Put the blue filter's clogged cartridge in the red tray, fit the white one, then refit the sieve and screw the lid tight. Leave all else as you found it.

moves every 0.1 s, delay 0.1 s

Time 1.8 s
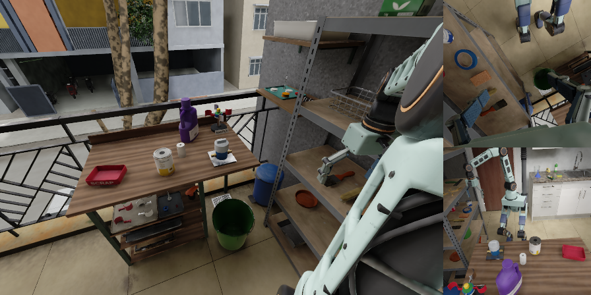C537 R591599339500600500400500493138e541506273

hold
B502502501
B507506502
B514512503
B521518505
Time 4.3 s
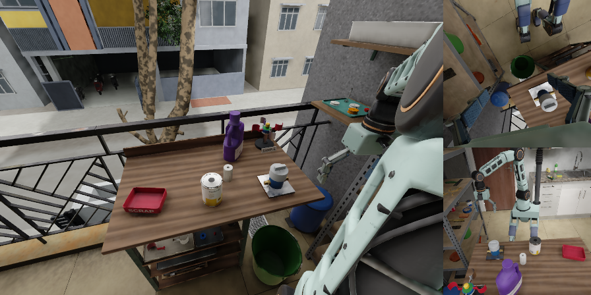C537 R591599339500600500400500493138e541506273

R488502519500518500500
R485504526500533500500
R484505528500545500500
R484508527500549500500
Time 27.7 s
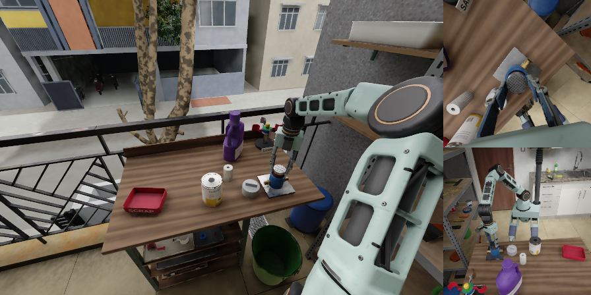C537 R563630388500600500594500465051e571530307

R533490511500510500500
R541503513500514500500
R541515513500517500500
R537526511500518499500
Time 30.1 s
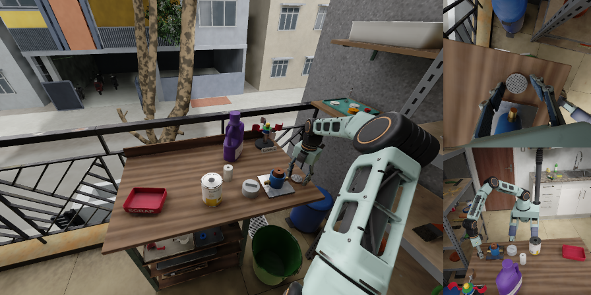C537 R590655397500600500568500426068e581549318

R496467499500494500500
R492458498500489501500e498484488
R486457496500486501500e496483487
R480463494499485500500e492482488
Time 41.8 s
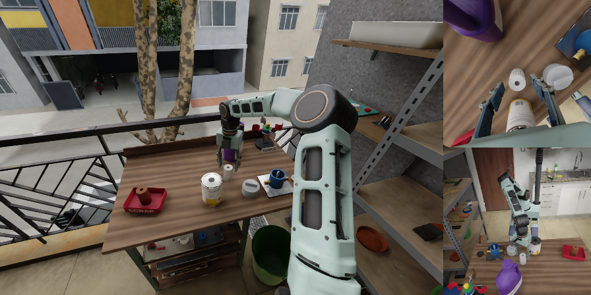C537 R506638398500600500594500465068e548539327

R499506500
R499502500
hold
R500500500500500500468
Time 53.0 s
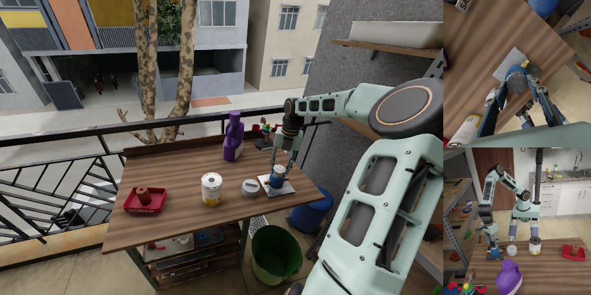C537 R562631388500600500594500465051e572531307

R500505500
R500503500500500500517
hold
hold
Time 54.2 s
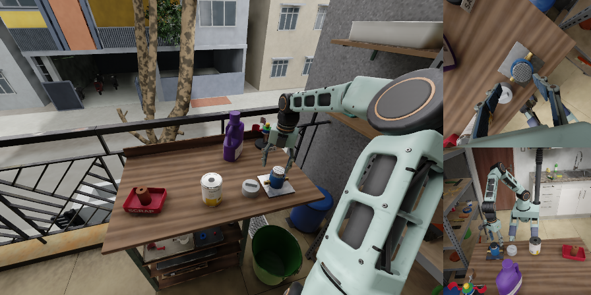C537 R554626386500600500590500457088e567526305

R460518489500517501500
R463524490500515501500
R472526492499511500500
R483522494499506500500
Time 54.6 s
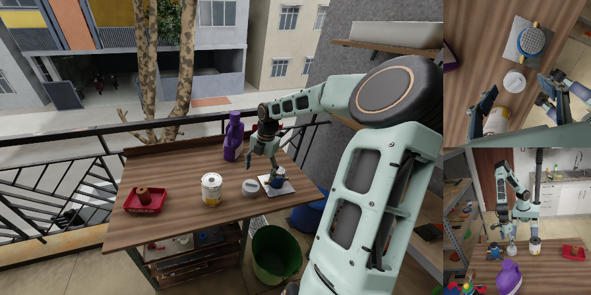C537 R536633380500600500577500436101e559523306

R493513497
hold
hold
R500500501
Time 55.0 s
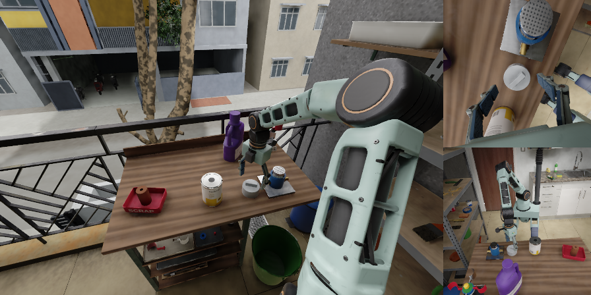C537 R532639379500600499573500432101e557525309

R500502501
R500510500
R500519500
R500522500e505509510
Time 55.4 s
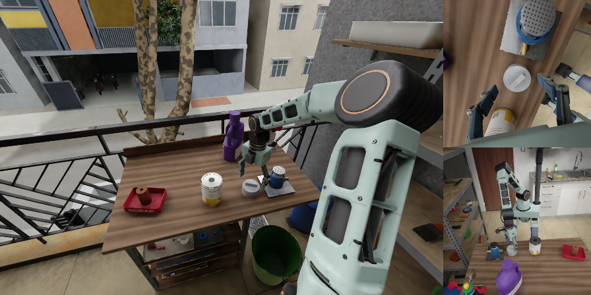C537 R532642379500600499573500432101e558525310

R500519500e505508508
R501514500
R500509500
R500504500
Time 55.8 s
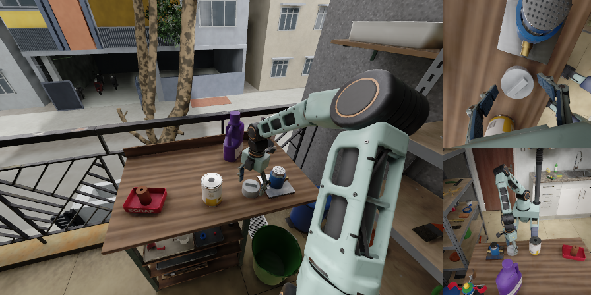C537 R532650379500600499573500432101e559529314

hold
hold
R500500500500501500460
R500500500500500500460
R500500500500500500460
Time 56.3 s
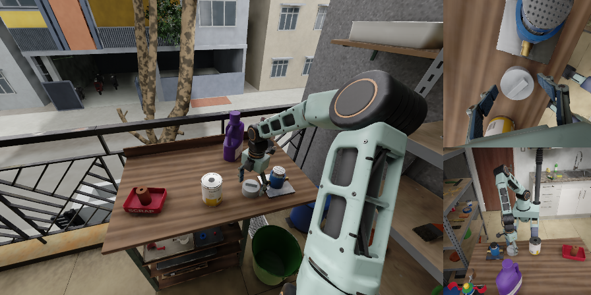C537 R532651379500600499573500431100e559530314

R500499500500500500460
R500500500500500500460
R500500500501500500490
R500500500500500500490
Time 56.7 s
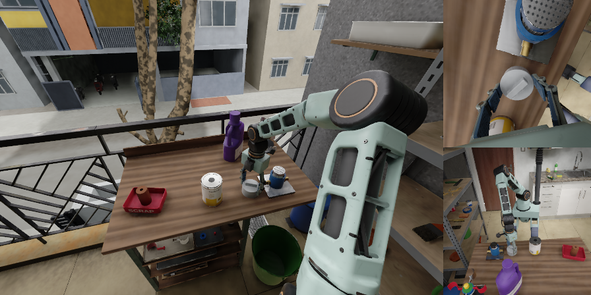C537 R532651379500600499573500431076e559530314

R500500500500500500490
R500494500
R500483500
R504470501500497500500
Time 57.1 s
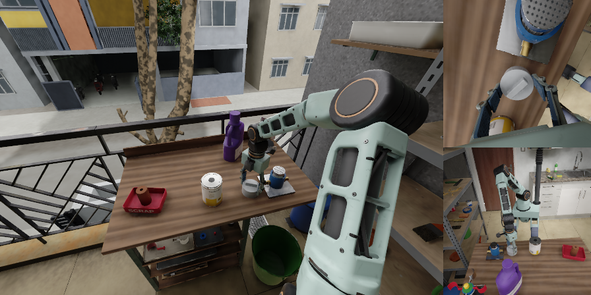C537 R532650379500600500573500431075e559529313

R509458503500491500500
R514454504500486500500
R520458506500484500500
R526465508499483500500
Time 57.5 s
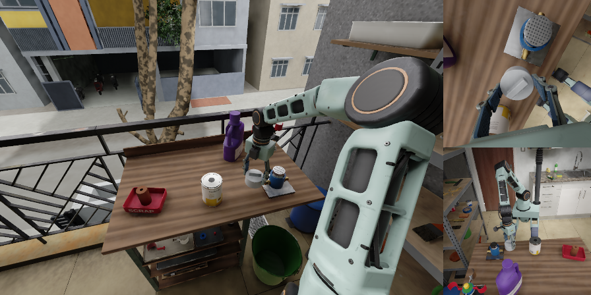C537 R535633380500600501581500441075e560524306

R531471509499483500500
R536479510500484500500
R543487512500484500500
R540499512500487500500
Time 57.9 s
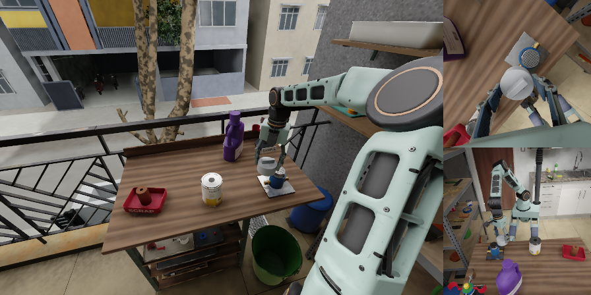C537 R549620384500600500593500463075e565524302

R529513509500492500500
R518521505
R507523502501499499500
R501519500
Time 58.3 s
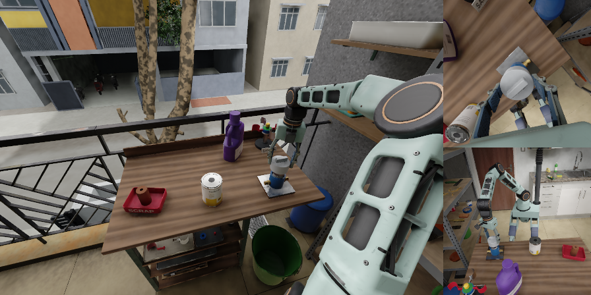C537 R562623388499600499597500476075e572529305

R499515499
R500510500
hold
hold
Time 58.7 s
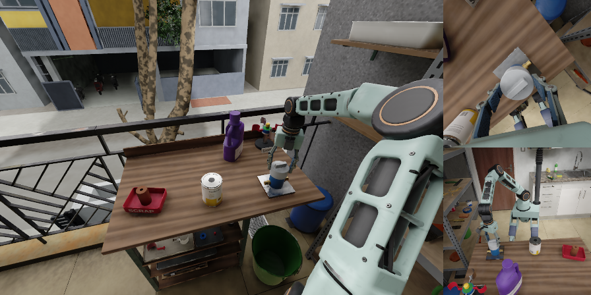C537 R562630388500600500597500477075e573531307

hold
hold
R500502500
R500505500
R500506500
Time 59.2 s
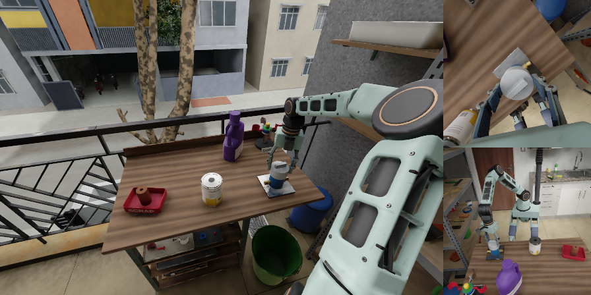C537 R562631388500600500597500477075e573531307

R500505500
R500503500
R500503500500500501500
hold
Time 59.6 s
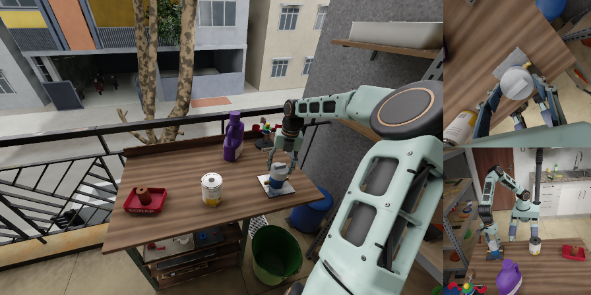C537 R562632388500600500597500477075e573532308

hold
R500503500500507501500
R500502500500517501500
R500502500500529501500
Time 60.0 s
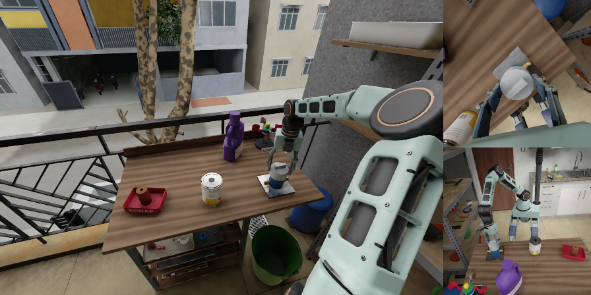C537 R562632388500600500596500473075e573531308

R500502500500539501500
R499502500500547501500e490496502
R499502500499551501500
R499502500499553501500
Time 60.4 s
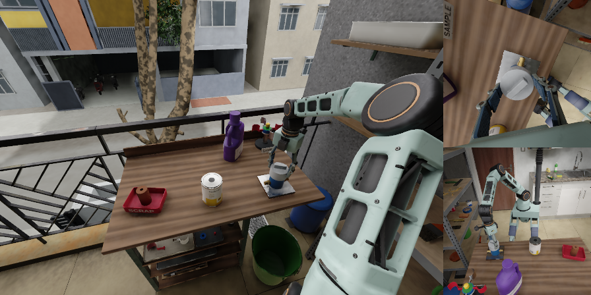C537 R562632388500600500567500426075e569529308

R499502500500554501500
R499502500500554501500
R499502500500554501500
R499502500500553501500
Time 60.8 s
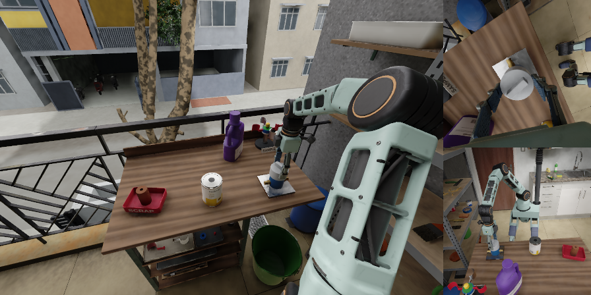C537 R562632388500600500493500400075e562527309

R499502500500554501500
R499502500499554501500
R499502500499554501500
R499502500500554501500
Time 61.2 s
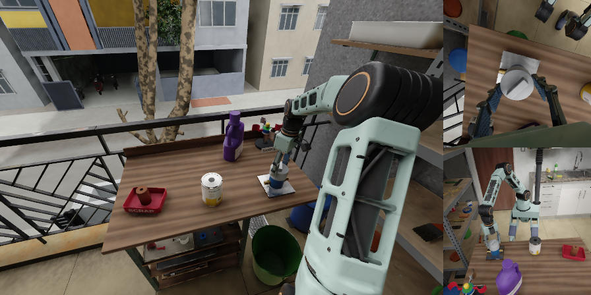C537 R562632388500600500423500436075e556525310

R499502500500554501500e491499504
R499503500500554501500
R499503501500554501500
R499502501500553501500
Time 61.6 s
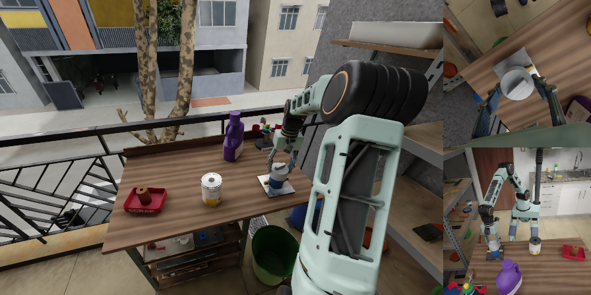C537 R562633388501600500401501513075e550524311

R499502501500553501500
R499502500500554501500
R499502500500554501500
R500502500500554501500
